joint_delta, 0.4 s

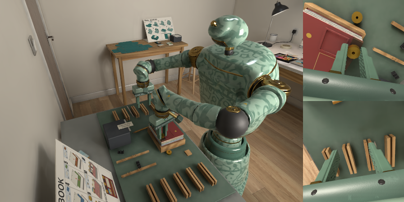R joints 81 43 -58 115 135 -143 -149, 488 -202 109, 1 0 -100, 100 0 1, 55. L joints 112 21 -99 100 125 -99 32, 503 54 96, 0 0 -100, 97 24 0, 22. Torso joints 194. Base. Camera 799 627 699, -33 -77 -54, -91 41 -2

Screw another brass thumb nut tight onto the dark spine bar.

L423506594502486396001478
